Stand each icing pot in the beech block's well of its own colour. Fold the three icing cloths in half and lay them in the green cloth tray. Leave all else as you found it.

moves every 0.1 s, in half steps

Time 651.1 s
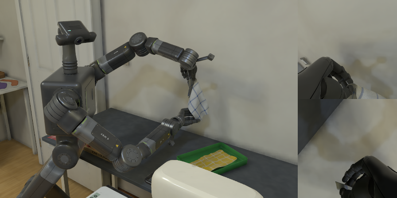C520 R563661605595508529471500596009t515534624i521559625m504558625r487554622l472555610e476661508 L557607612520592535502535406000t516458622i521444625m504445625r488449622l473447609e489565623

Rt500505500i500496500m500495500r500494500l500494500
Ri500496500m500495500r500494500l500494499
Rt500504500i500496500m500495500
Rt500505500i500496500m500495500
Rt500505500i500495500m500495500
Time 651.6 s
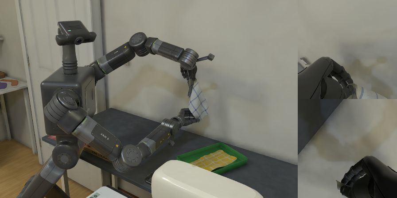C520 R563661605595508529471500596000t515538625i521554626m504552626r487548622l472549609e476661508 L557607612520592535502535406000t516458622i521444625m504445625r488449622l473447609e489565623

Rt500507500i500495500m500494500
Ri500493499
Rt500508498i500496499m501496498
Rt501515495i499492497m501494496
Rt501522493i499488496m501492496
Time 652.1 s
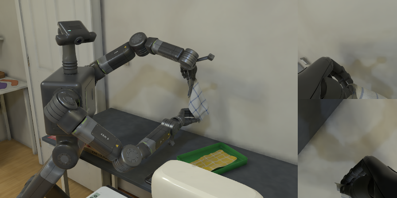C520 R563661605595508529471500596000t515539626i521552626m504551627r487548622l472549609e476661508 L557607612520592535502535406000t516458622i521444625m504445625r488449622l473447609e489565623

Rt501523492i499488495
Rt501522493m501491496
hold
hold
hold
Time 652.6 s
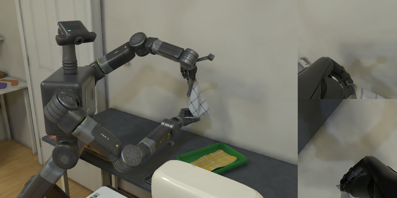C520 R563661605595508529471500596000t516542626i523553626m504551627r487548622l472549609e476661508 L557607612520592535502535406000t516458622i521444625m504445625r488449622l473447609e489565623

hold
hold
hold
hold
hold
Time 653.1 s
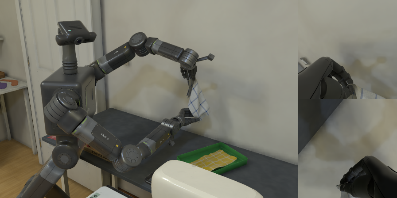C520 R563661605595508529471500596000t516542626i523553626m504551627r487548622l472549609e476661508 L557607612520592535502535406000t516458622i521444625m504445625r488449622l473447609e489565623

hold
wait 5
R497496497t500518494i497488496m501492496 L498498501500504500500t500493498e496492499
R494496496499498503500t500517494i497489496 L499500503501508502500t500494498i500506498m500502499
R491496493498496505500t500516494m500493496 L498500505501512502500t500495498i500505498
R490496491498494507500t500516495 L498502507501516502500
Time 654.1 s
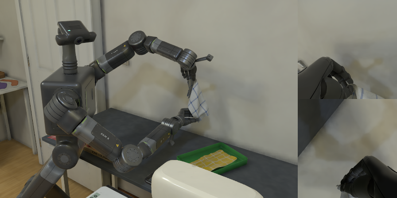C520 R562661604595510530470500595000t516541626i521553626m504550627r487548622l472549609e477660506 L557607613521592534496535407000t516458623i521444625m504445625r488449622l473447609e488564625

R488494489496492508500t500515495 L500502506499522504500t500496499
R485490486495490510500i499490496m501494497 L501504508499526504500
R484490484496488512500 L499506509501528504500
R481490483496488512500 L497506510501530504500
R481488483496490512500e518462466 L497506510499530504500
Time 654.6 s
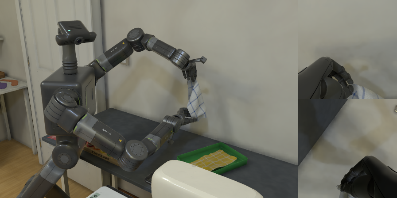C520 R558660601590521539460500592000t515541626i521553626m503550627r487547622l472549609e482651496 L557609615525593528470535411000t515458623i521444625m504445625r488449622l473448609e485561635

R482486485496490512500 L497506510499530504500
R480486486496490512500t500514496 L495508510500530506500
R481486483496490512500 L494506508500530506500i500504499e483494542
R480486486494490513500 L494508508501530504500e482494540
R480484486494490513500 L494508506501530504500
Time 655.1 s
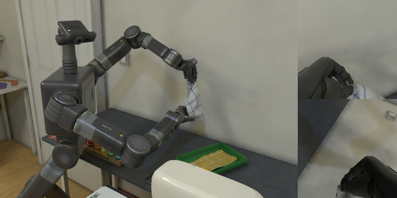C520 R553657597583533545452500588000t515542626i521553626m503550627r487547622l472549609e485642489 L557612618528594521445534424000t515458623i521445625m504445625r488449622l473448609e480560647

R478484486492488513500 L494508508499530504500r500501500
R480484484491490512500 L494508508499530504500m500502500
R478480485489490512500 L494510506499530504500
R476480485490490514500 L492510507501530504500
R476474485488490515500 L492510507501530504500l500501500
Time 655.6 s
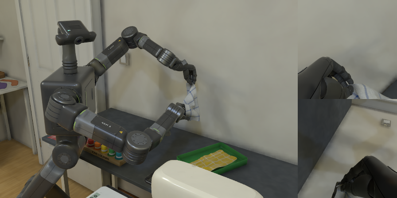C520 R547654593573547549444501583000t515541626i521553626m503550627r487547622l472549609e487636485 L556615620528595514424531442000t515459623i522445625m504446625r488450622l473448609e476562659

R474474486488492515500 L492510507499530504500e478510540
R472470487488492515500e509462490 L491508505499532504500i499504499
R471470485488492515500e510460492 L489510506501532504500
R472468487486492515500 L489510504501530504500
R470470487486492515500 L487514505501530504500i500505498
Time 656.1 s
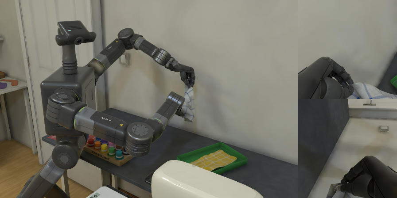C520 R540647590562563547438502578000t515541626i521553626m503550627r487547622l472549609e489626483 L554619621527596506410528467000t515459623i521445625m504446625r488450622l473448609e469565670

R471466489486492515500 L486512503501532504500r500501500e482532545
R473466488486492515500 L484514503499532504500e482542546
R473464490487492517500 L482514504499532504500e480538541
R473466490487492517500 L482514504499530504500i499504499
R474464492487494517500 L482512502499530504500
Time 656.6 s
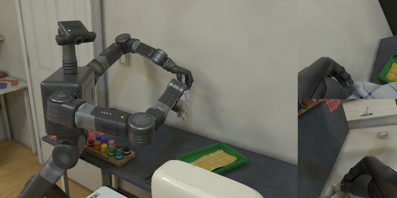C520 R532639587548576543432502573000t515541626i521553626m503550627r487547622l472549609e492617484 L550623622524597499403524494000t515459623i521445625m504446625r488451622l473448609e464574681

R474464492487494517500 L481514500499532504500
R476466493489494517500 L481514500499532503500t501494498
R479468495489494517500 L481516500499532503500m501502499
R482468496489494517500 L481516500499530504500
R482468496491494518500 L481516500499530504500
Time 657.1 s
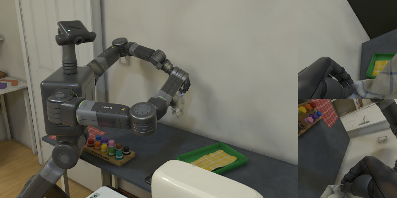C520 R526630586533587536428499569000t515541626i521553626m503550627r487547622l472549609e494609489 L545628623519598492405521523000t515459623i521445625m504446625r488451622l473448609e458581688

R481468494491496518500 L482514498499530503500
R481466494491496518500 L484514497497532503500e486514514
R484466497491496518500 L484514497497530503500
R484468497491496518500 L484514497497530503500
R484468497491496518500e502474523 L482516496495530504500
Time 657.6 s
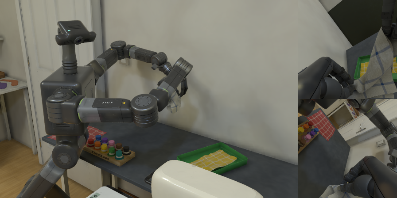C520 R521623585516594530426491567000t515541626i521553626m503550627r487547622l472549609e495603495 L541633622513598484414519548000t515459623i521445625m504446625r488451622l473448609e455586692

R484468497492498520500 L483514495494530502500
R485466499494498519500 L483514493496530501500
R485468499493496517500 L483516493497530503500
R487468498493496515500 L483514493495528504500
R487470500493498515500 L485512493495524504500
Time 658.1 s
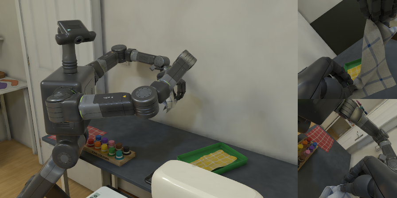C520 R518614585500597524426484566000t515541626i521553626m503550627r487548622l472549609e495598502 L537637621505597477429519568000t515459623i521445625m504446625r488451622l473448609e455591693

R490474501494498513500 L487510492496520501500
R492478501497498510500 L489508493498518501500
R493486498498498507500 L490506495498512501500
R495490498498500505500 L494502496500508500500
R497494497499500503500
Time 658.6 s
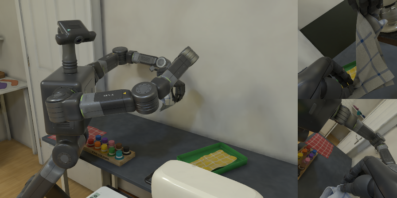C520 R516610585492598520427480565000t515541626i521552626m503550627r487548622l472549609e495595506 L535640620501597475438520576000t515459623i521445625m504446625r488451622l473448609e456594693

L497496497
hold
hold
hold
hold
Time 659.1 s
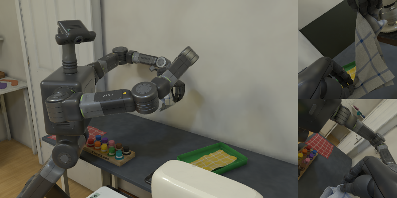C520 R516611585492598520427480565000t515541626i521552626m503550627r487548622l472549609e495595507 L535639619501597476438520576000t515459623i521445625m504446625r488451622l473448609e456594693

L499498496
R499498496
hold
R497498497
hold
R497498497
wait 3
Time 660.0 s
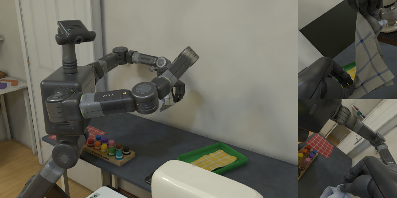C520 R516611585492598520427480565000t515541626i521552626m503550627r487548622l472549609e495595507 L535639619501597476438520576000t515459623i521445625m504446625r488451622l473448609e456594693

L497494499501500502500
Lt500497499i500503499m499500500r500497500l500498500
L499494498t500503500i500499499m500497500r500493500l500494500
L497496499498502501500t500508501i500494500m500493500r500493500l500491500
L496496499t500506501i500496500m500496500r500493500l500494500
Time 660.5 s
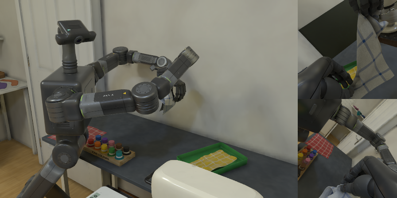C520 R516611585492598520427480565000t515541626i521552626m503550627r487548622l472549609e495595507 L535639619500597475438520576003t515462623i521444625m504443625r488445622l473443609e457594693

L494500502496498501500t500509501i500492501m500492501r500492500l501493500
L491504505493496505500t500504500i500497500m500497500l500495500
L486514509489496504500t500508500i500492500m500492500r500491500l500492500
L483522512487496505500t500502500i500498500m500498500r500497500l499496500
L484528510486496503500t500506500i500494500m500494500r500493500l500493500
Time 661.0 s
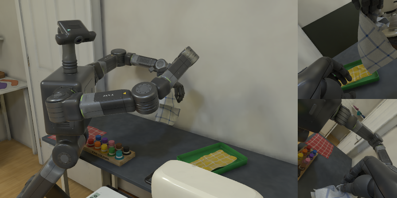C520 R516611585492598520427480565000t515541626i521552626m503550627r487548622l472549609e495595507 L532643622498594466435524572022t515472624i521435625m504434625r488435622l472433609e453598695

L487530505486496503500t500503500i500498500m500498500r500497500l500496500
L485534499486498503500t500506500i500495500m500495500r500494500l500494500
L483536495486500503500t500502500i500498500m500498500r500498500l500498500
L485538493488500502500t500503500i500497500m500497500r500497500l500497500
L484536491490500501500i500498500m500498500
